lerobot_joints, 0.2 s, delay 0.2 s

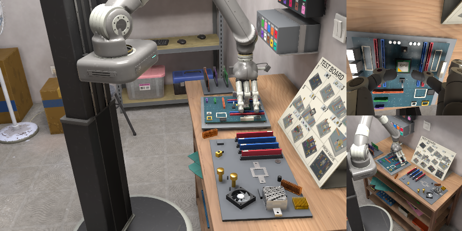R joints -61 53 -30 107 30 37 70, 478 285 57, 2 -8 -100, 31 -95 8, 32, tips 0 -29 158, 30 116 164, 0 26 160, -30 121 160. Torso joints 879. Base. Camera 713 -1104 717, -33 83 -46, 94 34 -7
{"j1.pos": -61.1, "j2.pos": 53.2, "j3.pos": -29.8, "j4.pos": 107.4, "j5.pos": 29.6, "j6.pos": 36.6, "j7.pos": 69.5, "grip.pos": 21, "thumb_x.pos": 0.0, "thumb_y.pos": -28.6, "thumb_z.pos": 157.8, "index_x.pos": 30.3, "index_y.pos": 115.9, "index_z.pos": 164.5, "middle_x.pos": 0.0, "middle_y.pos": 26.2, "middle_z.pos": 160.4, "ring_x.pos": -30.3, "ring_y.pos": 121.0, "ring_z.pos": 160.4, "t1.pos": 878.9, "forward.pos": 0.0, "left.pos": 0.0, "turn_left.pos": 0.0}

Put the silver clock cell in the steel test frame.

{"j1.pos": -60.2, "j2.pos": 53.3, "j3.pos": -30.1, "j4.pos": 107.5, "j5.pos": 30.0, "j6.pos": 36.8, "j7.pos": 69.9, "grip.pos": 15, "thumb_x.pos": 0.0, "thumb_y.pos": -23.6, "thumb_z.pos": 157.8, "index_x.pos": 30.3, "index_y.pos": 124.5, "index_z.pos": 157.1, "middle_x.pos": 0.0, "middle_y.pos": 21.2, "middle_z.pos": 160.4, "ring_x.pos": -30.3, "ring_y.pos": 124.6, "ring_z.pos": 156.6, "t1.pos": 878.9, "forward.pos": 0.1, "left.pos": 0.0, "turn_left.pos": 0.0}
